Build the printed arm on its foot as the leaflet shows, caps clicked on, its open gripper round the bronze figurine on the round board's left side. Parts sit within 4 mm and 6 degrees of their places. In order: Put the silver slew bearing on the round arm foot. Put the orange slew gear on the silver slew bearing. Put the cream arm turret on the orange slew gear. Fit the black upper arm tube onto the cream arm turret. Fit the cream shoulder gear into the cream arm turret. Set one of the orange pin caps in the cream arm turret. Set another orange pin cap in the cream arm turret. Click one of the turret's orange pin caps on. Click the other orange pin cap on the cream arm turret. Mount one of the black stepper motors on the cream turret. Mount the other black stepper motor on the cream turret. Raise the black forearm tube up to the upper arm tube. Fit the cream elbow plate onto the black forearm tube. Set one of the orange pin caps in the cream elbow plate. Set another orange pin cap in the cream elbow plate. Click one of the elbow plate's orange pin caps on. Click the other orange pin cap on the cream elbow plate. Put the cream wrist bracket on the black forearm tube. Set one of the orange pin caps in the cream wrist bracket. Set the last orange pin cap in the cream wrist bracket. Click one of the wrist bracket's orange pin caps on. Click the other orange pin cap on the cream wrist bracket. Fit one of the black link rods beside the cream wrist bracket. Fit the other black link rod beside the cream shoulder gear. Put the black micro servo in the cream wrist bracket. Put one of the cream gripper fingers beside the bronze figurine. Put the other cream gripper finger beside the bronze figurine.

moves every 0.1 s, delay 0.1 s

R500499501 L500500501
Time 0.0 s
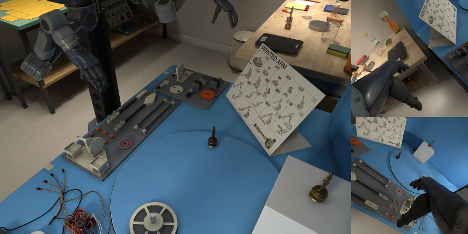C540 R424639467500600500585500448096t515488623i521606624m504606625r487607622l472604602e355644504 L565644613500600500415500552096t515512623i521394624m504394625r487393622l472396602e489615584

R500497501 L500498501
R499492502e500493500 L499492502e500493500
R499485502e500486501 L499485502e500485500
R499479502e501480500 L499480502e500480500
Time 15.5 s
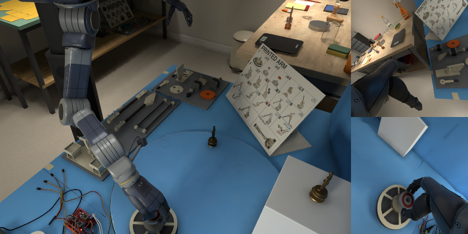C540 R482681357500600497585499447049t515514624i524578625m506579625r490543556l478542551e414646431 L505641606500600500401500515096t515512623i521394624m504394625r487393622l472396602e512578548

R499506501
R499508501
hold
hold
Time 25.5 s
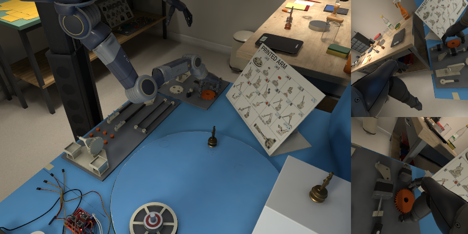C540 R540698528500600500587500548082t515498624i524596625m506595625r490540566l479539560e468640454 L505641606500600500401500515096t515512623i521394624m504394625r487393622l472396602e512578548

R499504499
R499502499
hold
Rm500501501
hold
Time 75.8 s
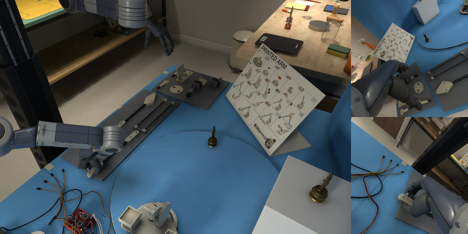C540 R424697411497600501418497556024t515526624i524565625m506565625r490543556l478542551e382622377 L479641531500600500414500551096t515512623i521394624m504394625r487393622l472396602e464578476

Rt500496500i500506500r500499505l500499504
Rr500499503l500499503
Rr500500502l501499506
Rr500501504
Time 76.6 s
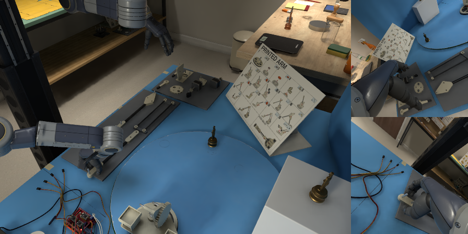C540 R424696411497600501418497556034t515522624i524571625m506571625r490542565l479539559e382622376 L479641531500600500414500551096t515512623i521394624m504394625r487393622l472396602e464578476

R500485500e502492495
R500480501500502500500r500499501
R500477502500504500500
R501479504500507500500
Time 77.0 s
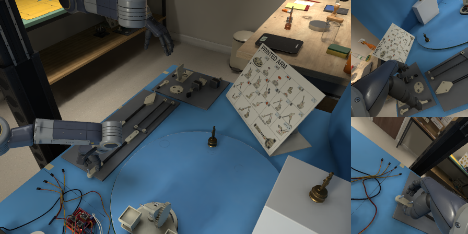C540 R424690411497600501419497558034t515522624i524571625m506571625r490541566l479539559e381619374 L479641531500600500414500551096t515512623i521394624m504394625r487393622l472396602e464578476

R503483506500511500500
R504488508500515501500
R505492509500517500500
R506495509500518500500e493503499
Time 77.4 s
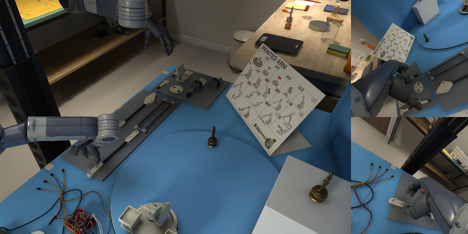C540 R426683414497600501434497575034t515522624i524571625m506571625r490540566l479539559e378620373 L479641531500600500414500551096t515512623i521394624m504394625r487393622l472396602e464578476

R505496510500518500500e492503499
R505496510500518500500e490506500
R506497510500519500500e490507500
R506498509500519499500
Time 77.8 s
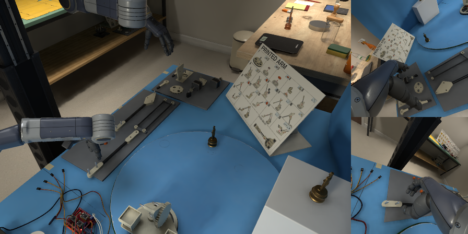C540 R429681418497600502454497589034t515522624i524571625m506571625r490540566l479539559e374622373 L479641531500600500414500551096t515512623i521394624m504394625r487393622l472396602e464578476

R505499509500518499500
R505500510500518500500
R506500510500518500500
R506500510500518500500
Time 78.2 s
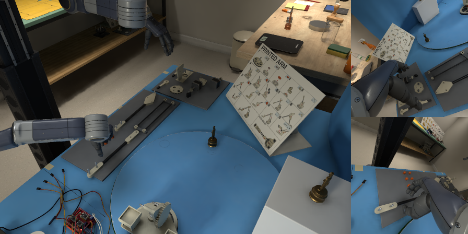C540 R432681422497600502481497598034t515522624i524571625m506571625r490540566l479539559e369626374 L479641531500600500414500551096t515512623i521394624m504394625r487393622l472396602e464578475

R505499510500519499500e488506502
R505499510500519499500
R505499509500518500500
R505500509500518500500
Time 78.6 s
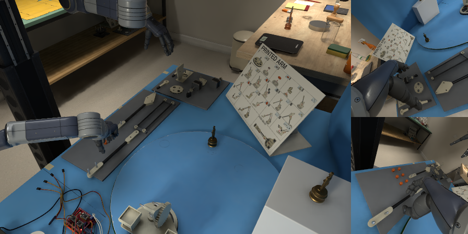C540 R435681427498600503513497599034t515522624i524571625m506571625r490540566l479539559e363629375 L479641531500600500414500551096t515512623i521394624m504394625r487393622l472396602e464578476

R506500510500518499500
R505500510500518499500
R505500510500518500500
R505499510500518500500
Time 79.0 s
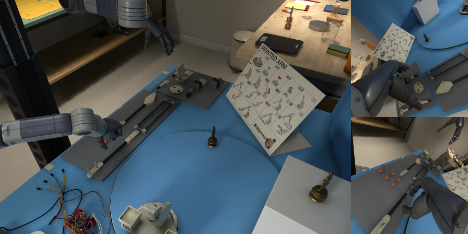C540 R438681430500600503537497593034t515522624i524571625m506571625r490540566l479539559e358633378 L479641531500600500414500551096t515512623i521394624m504394625r487393622l472396602e464578475

R506499510500518500500e492507506
R506500510500519499500e493507507
R505500510500519499500
R505499509500518500500
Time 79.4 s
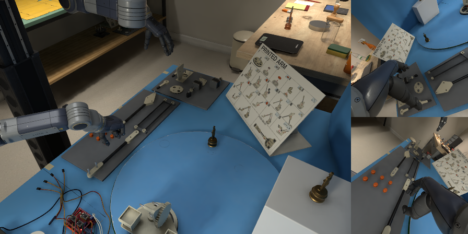C540 R441681435501600503564497576034t515522624i524571625m506571625r490540566l479539559e355637382 L479641531500600500414500551096t515512623i521394624m504394625r487393622l472396602e464578475

R505499510500518500500
R505500510500518500500
R506500510500518500500
R506500510500519500500
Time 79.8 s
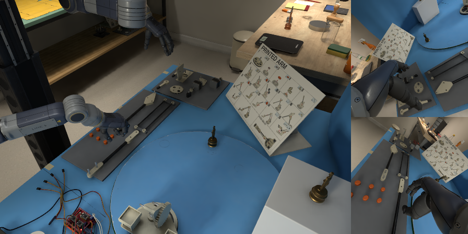C540 R443681439501600503581497559034t515522624i524571625m506571625r490540566l479539559e353642389 L479641531500600500414500551096t515512623i521394624m504394625r487393622l472396602e464578475

R505500510500519500500
R505499510499518499500
R505499509499518499500
R505500509500518500500
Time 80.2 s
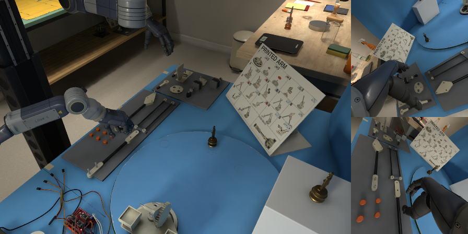C540 R446681443502600503594497533034t515522624i524571625m506571625r490540566l479539559e352649401 L479641532500600500414500551096t515512623i521394624m504394625r487393622l472396602e464578475

R505500510500518500500
R505500510499519500500
R505500509499519500500
R505501509500518500500
